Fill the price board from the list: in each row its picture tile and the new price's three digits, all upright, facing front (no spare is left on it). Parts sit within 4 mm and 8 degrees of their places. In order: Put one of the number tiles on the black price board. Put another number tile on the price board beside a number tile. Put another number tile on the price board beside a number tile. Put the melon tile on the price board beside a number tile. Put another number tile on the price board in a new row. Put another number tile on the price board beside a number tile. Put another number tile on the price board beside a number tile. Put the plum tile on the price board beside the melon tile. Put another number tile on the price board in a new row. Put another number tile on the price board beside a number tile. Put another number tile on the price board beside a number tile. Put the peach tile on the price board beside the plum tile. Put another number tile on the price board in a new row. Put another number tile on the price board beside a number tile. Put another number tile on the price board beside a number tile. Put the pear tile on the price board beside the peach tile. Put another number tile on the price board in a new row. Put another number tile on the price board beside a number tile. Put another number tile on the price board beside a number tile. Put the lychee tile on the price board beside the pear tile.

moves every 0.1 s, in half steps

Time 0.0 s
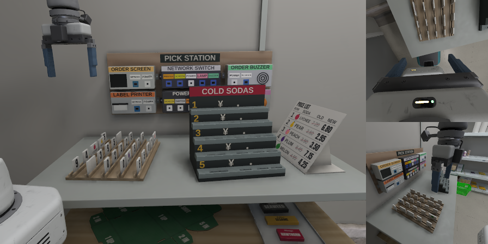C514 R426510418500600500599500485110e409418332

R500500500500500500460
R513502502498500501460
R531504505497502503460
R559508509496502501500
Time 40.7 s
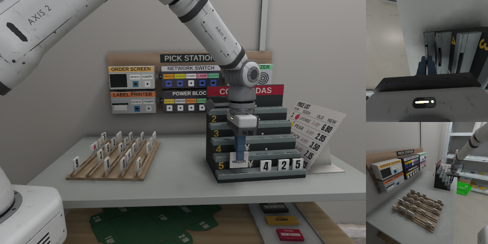C514 R538568410500600499490501599004e475451375

R500506500
R501510502
R500510500502500499500
R500508500
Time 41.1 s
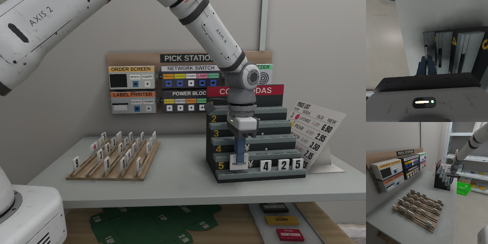C514 R538570410500600499490501599004e475452375

R502508499
R502512499
R500520500
R500524500
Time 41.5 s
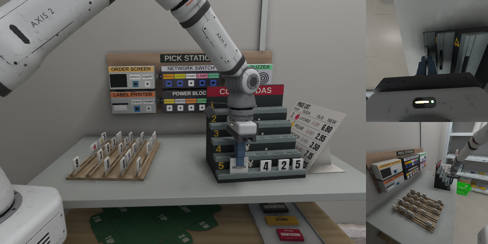C514 R538573410500600500490500599004e476453375

R500522500
R502516499
hold
hold
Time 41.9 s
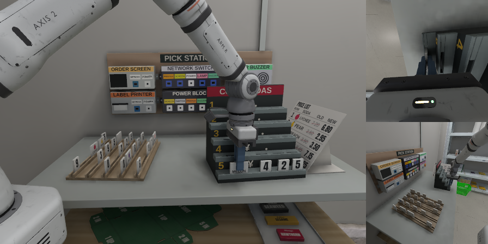C514 R538575410500600500490500599004e477455376

hold
hold
R499500498500500500515
hold
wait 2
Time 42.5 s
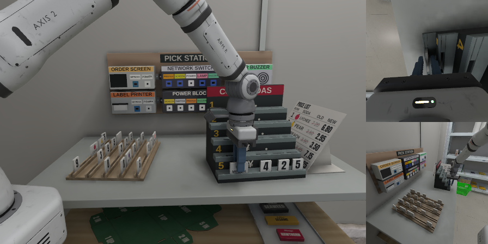C514 R538575410500600500490500599019e477455376

R500488500
R500468500
R495448497500504500500
R485438489498512501500
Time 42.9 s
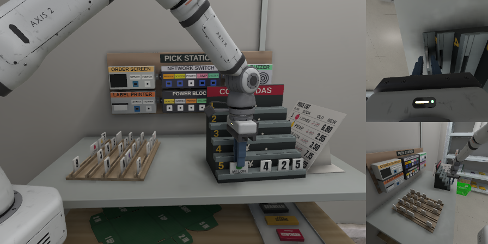C514 R538570410500600500490500600019e475452375

R462438490500524503500
R436444503500534503500
R414456523500538503500
R401470536500540503500
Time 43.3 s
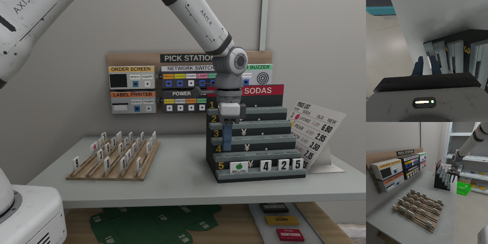C514 R527559410499600500511500599019e465442372

R398482544500540503500
R398490550500540503500
R400494556500540503500
R403498559501542504500
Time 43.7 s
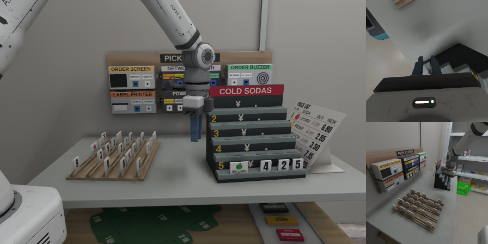C514 R506556420498600500539501592019e454436375

R404500563503542503500
R405506565503540503500
R408508568503540503500
R412508572503540503500
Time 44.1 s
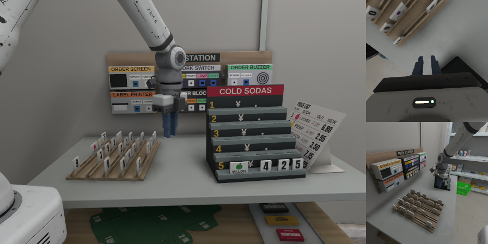C514 R487557434497600503563500577019e445435380

R413508574501540502500
R416512577501540502500
R420514578503542503500
R422514581503542503500
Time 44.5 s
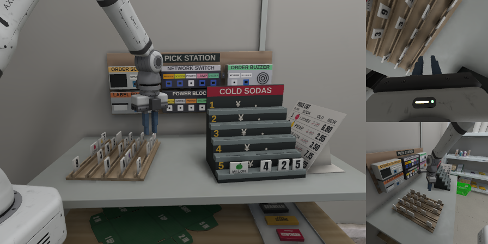C514 R470559449497600505583500556019e438437388

R425514584503540503500
R429516589503540500500
R436518591503542500500
R440520593504542502500
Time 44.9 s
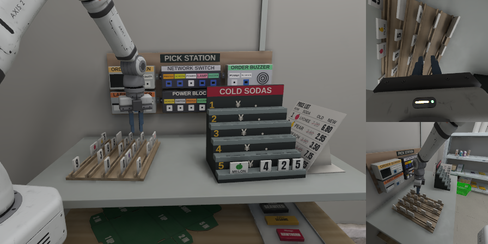C514 R456563467498600507595499531019e432442398

R447518592504540502500
R456516589504540502500
R467514574503536500500
R478510554501530502500
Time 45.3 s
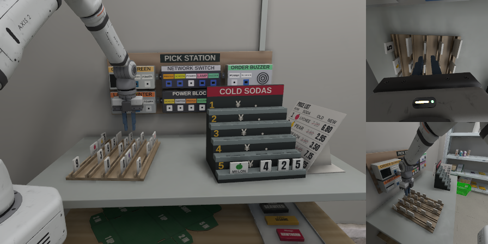C514 R447566485500600509600500503019e428450409

R488506532501520502500
hold
hold
hold
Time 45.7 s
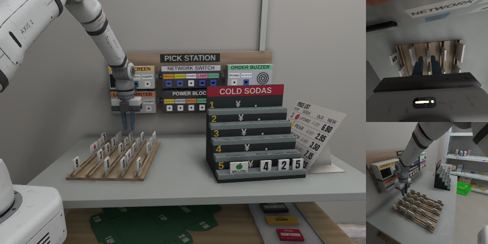C514 R445567489500600510600500495019e427453411

hold
R504518502502502499500
R507538502
R504544502
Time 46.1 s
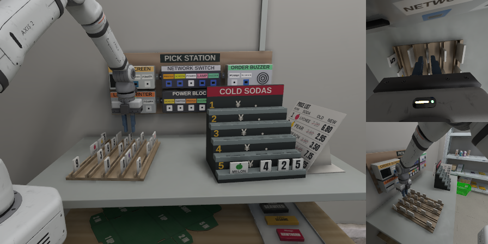C514 R446571489501599510600500494019e427455412

R503532500
R499518498
R499510498
R500504500
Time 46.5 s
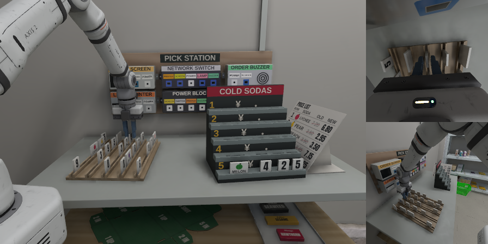C514 R446575489501599510600500494019e428457414

hold
R500498500500500500481
hold
hold
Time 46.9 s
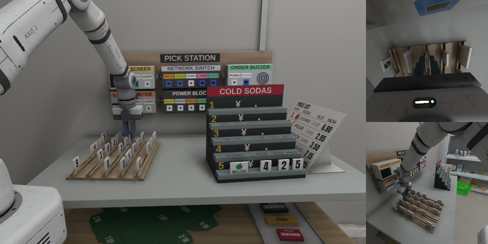C514 R446576489501599510600500494011e428457414

hold
hold
hold
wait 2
R502480499
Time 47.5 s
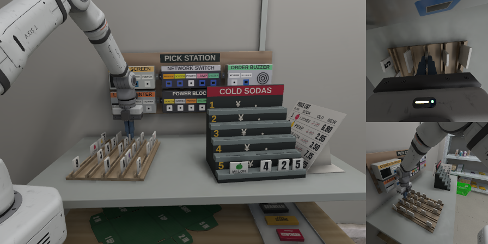C514 R446575489501599510600500494004e428457414

R502458496
R507434486500504500500
R513422473500510500500
R527412458500518500500
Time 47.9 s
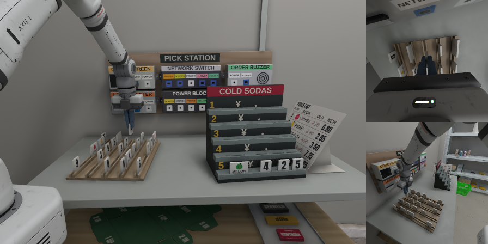C514 R448562486501599510599500489004e427450408

R539408450500524500500
R553412445498524501500
R565420443497524500500
R573432441499524498500
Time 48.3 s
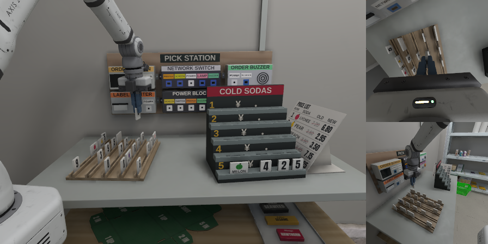C514 R459545475503599510596500472004e429439396

R578438440499526498500
R585446442500526500500
R590452442500524500500
R593460442500524500500
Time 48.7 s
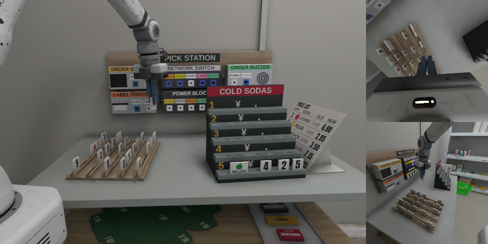C514 R476534463505599509590500456004e434434385

R595464441499524498500
R597468441499524498500
R600474444500524500500
R601478446500526500500
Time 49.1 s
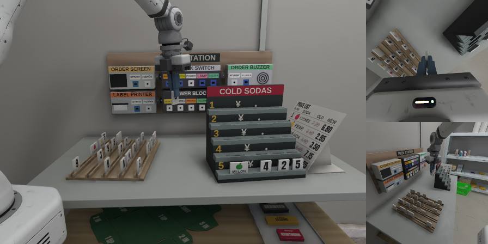C514 R496528451506599508581500441004e440432379

R601484446500526500500
R603488447499524498500
R603492447499524498500
R605494450499524498500
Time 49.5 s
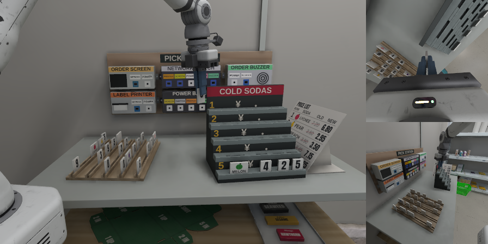C514 R517526440507599507569500428004e448434376

R605500450500526500500
R607504452500526500500
R607510452500524500500
R606514454499524498500
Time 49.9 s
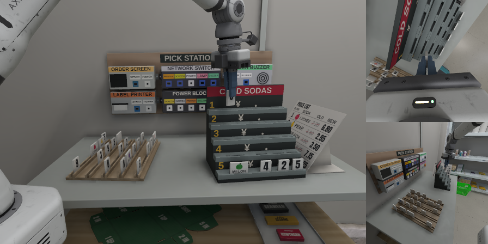C514 R538527430508600505556500417004e460440375

R606520457499524498500
R607526462499524498500
R606532466502524499500
R603542468502526499500
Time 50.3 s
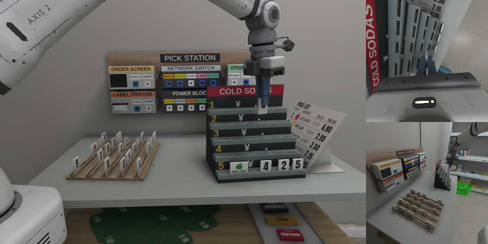C514 R560533422509600504540500409004e474451375

R599552474500526497500
R592566483499524498500
R581578495499524498500
R559586509500524500500
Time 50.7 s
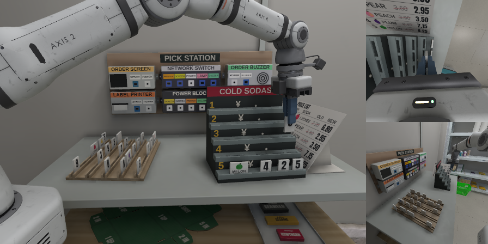C514 R578547419510600501524499403004e488470377

R538584519502524499500
R517566522502520499500
R507544517499516498500
R501520510
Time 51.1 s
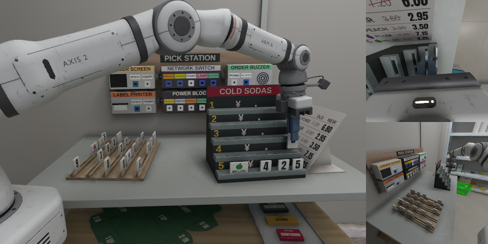C514 R581559423510599500511499401004e493484381

R500506503500502500500
hold
hold
R500500500
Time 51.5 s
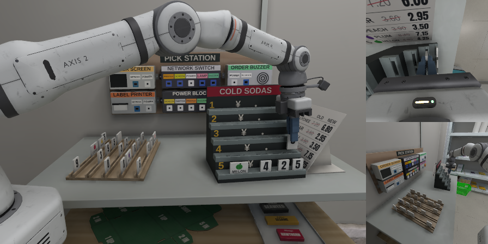C514 R581559423510599500511499401004e494485381

R500504500
R502508499
R503514497
R502520499
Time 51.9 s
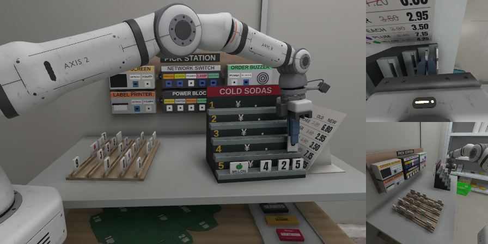C514 R582561422510599500511499401004e494486381

R499524498
R500522500
R502516499
R502506499
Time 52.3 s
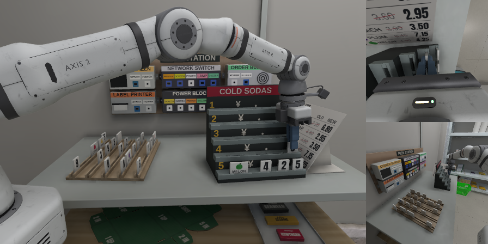C514 R582565423510600500511499401004e494488381

hold
R499500498
hold
hold
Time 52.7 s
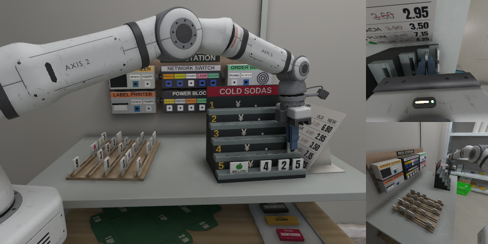C514 R581565423510599500511499401004e494487381

hold
R500498497500500500515
hold
hold
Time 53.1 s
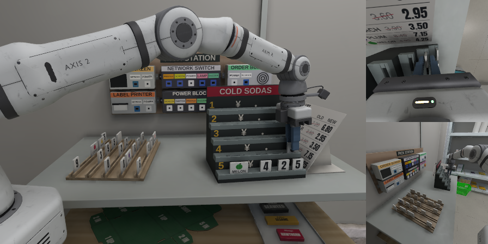C514 R582565422510599501511499401019e494487381

hold
R500494503
R500474500
R495454497500498500500
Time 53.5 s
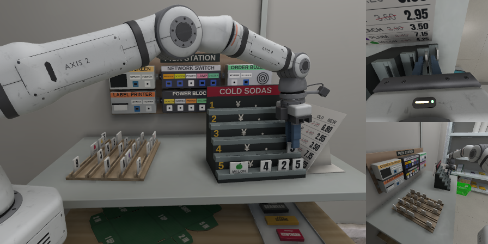C514 R582562422510599500511499401019e494487381

R482438486500492500500
R462434481500484500500
R432436483501476502500
R404444494500470503500
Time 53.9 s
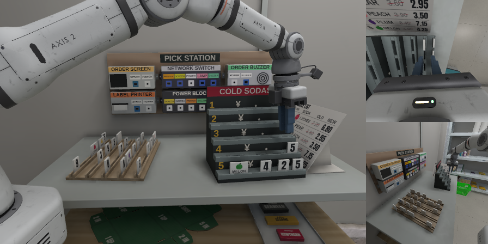C514 R572550419510600502523500403019e488470378

R389458504498468504500
R386468510498466504500
R383478515500466503500
R384482519498468501500
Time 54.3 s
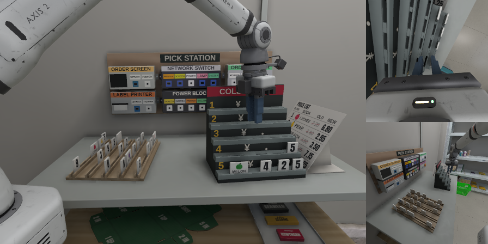C514 R548543422508600504545500411019e473450375

R382490524497468503500
R383494528498468504500
R386498531498466504500
R386502534498466504500
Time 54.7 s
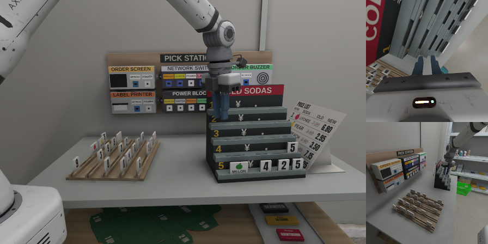C514 R525542428505600504565499424019e459440375

R387508538497468503500
R387510541498468501500
R391514545500468503500
R393520548498468504500
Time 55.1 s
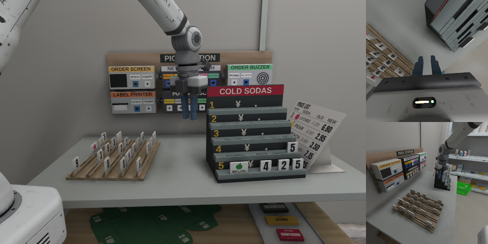C514 R502545436503600503580499440019e448435377

R399526554497468503500
R401530560498466501500
R407534563498466501500
R415542570498468501500
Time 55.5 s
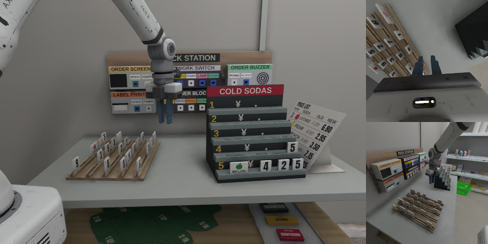C514 R483551449502600502592499461019e442436385

R424550574497468503500
R435554578498466501500
R451556578498466501500
R467552572498470501500
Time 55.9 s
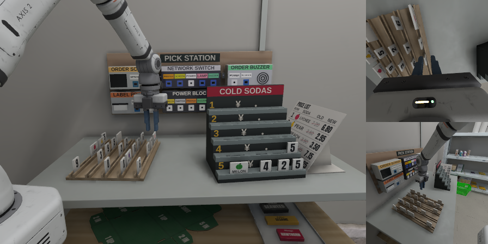C514 R471562465501600500599499483019e439444398

R481540554498476501500
R491526535501482502500
R498512515501490502500
hold
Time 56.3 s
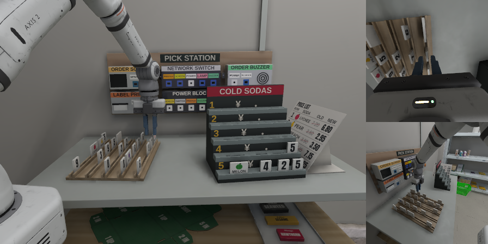C514 R469567471500600500600500494019e439450405

hold
hold
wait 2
R499518498
R500536497
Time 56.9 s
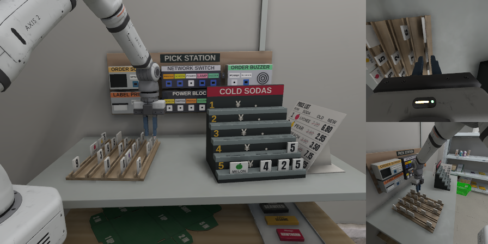C514 R469569471500600500600500494019e439451405

R500542497
R502532499
R499520498
R500510500
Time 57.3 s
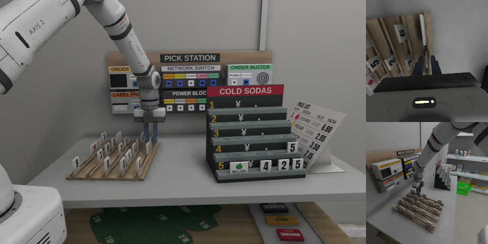C514 R469575471500600500600500494019e441454408

hold
R500500500
R500500500500500500481
hold
hold
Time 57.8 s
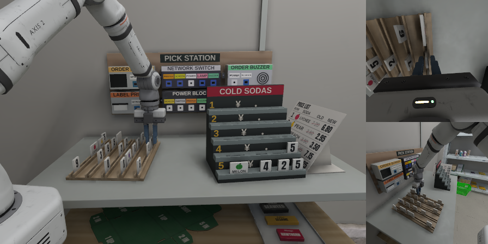C514 R469576471500600500600500494013e441455408

hold
hold
hold
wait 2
R499480498
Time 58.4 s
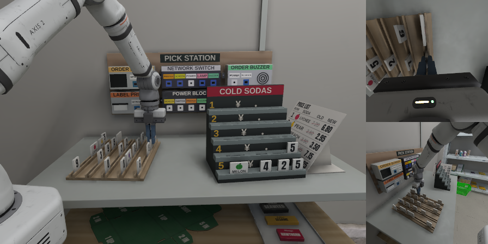C514 R469576471500600500600500494004e441455408

R505462496
R524452479
R549456459500502500500
R562450440500508500500
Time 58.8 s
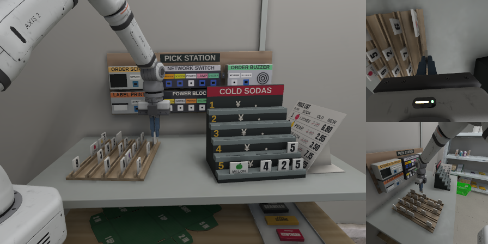C514 R476567465500600500600500493004e442450403

R561442430500516500500
R557436426499526498500
R557436426499532498500
R561438427499534498500
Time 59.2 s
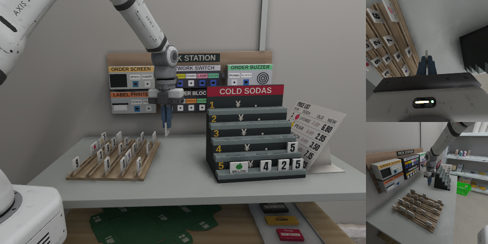C514 R487554451500600500597500475004e444441390

R566440429500536500500
R572444431498536501500
R576450435498536501500
R583456440500536500500
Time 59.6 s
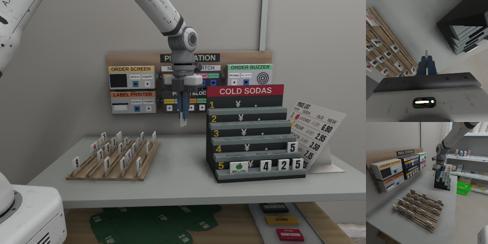C514 R502543437500600500587500451004e447436380

R589460443499536498500
R595468448499536498500
R601474454499536498500
R605486461500536500500
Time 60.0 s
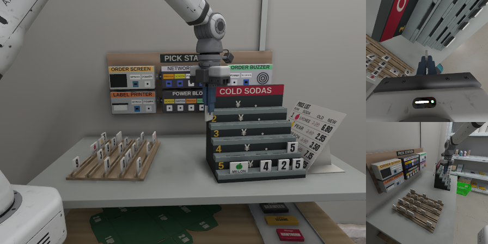C514 R522537426500600500572500431004e455437375

R608494466500534500500
R608504472500534500500
R609512476499536498500
R607524483499536498500
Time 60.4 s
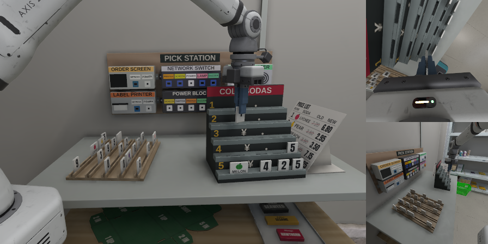C514 R544538421500600499553500415004e468445375

R607536488500536500500
R601550497500536500500
R594560500502536499500
R578568506500536497500
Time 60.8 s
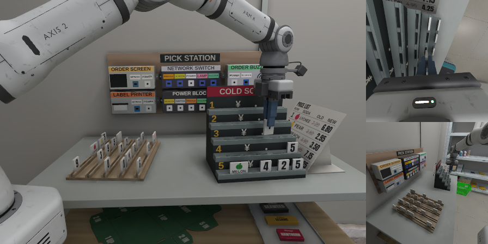C514 R564548420499600500529500404004e483463378

R560568508500534497500
R538556510500528500500
R522540507500522500500
R508520503
